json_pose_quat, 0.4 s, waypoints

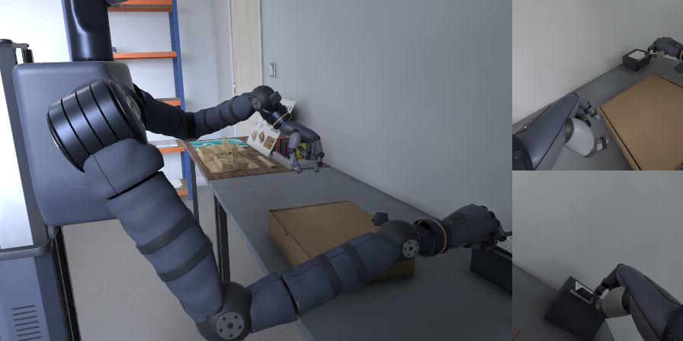R 739 -248 93, 77 1 -64, 64 1 77, 0, tips 15 41 124, 17 52 126, 7 45 62, -10 43 56, -22 41 51. L 530 142 170, -6 -33 -94, -98 17 0, 17, tips 15 -24 124, 15 -69 125, 6 -43 74, -10 -40 66, -22 -39 59. Base. Camera 136 -804 433, 25 94 -25, 96 -27 -4
{"right": {"position": [0.739, -0.248, 0.093], "rotation": [0.296, 0.636, 0.646, 0.301], "gripper": 0.000, "thumb": [0.015, 0.041, 0.124], "index": [0.017, 0.052, 0.126], "middle": [0.007, 0.045, 0.062], "ring": [-0.010, 0.043, 0.056], "little": [-0.022, 0.041, 0.051]}, "left": {"position": [0.530, 0.142, 0.170], "rotation": [0.133, 0.633, -0.755, 0.110], "gripper": 0.017, "thumb": [0.015, -0.024, 0.124], "index": [0.015, -0.069, 0.125], "middle": [0.006, -0.043, 0.074], "ring": [-0.010, -0.040, 0.066], "little": [-0.022, -0.039, 0.059]}, "base": [0.000, 0.000, 0.000]}

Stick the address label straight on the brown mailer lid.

{"right": {"position": [0.742, -0.248, 0.108], "thumb": [0.016, 0.052, 0.120], "index": [0.019, 0.038, 0.120], "little": [-0.021, 0.041, 0.052]}, "left": {"position": [0.529, 0.142, 0.171], "ring": [-0.010, -0.040, 0.067], "little": [-0.021, -0.039, 0.059]}}
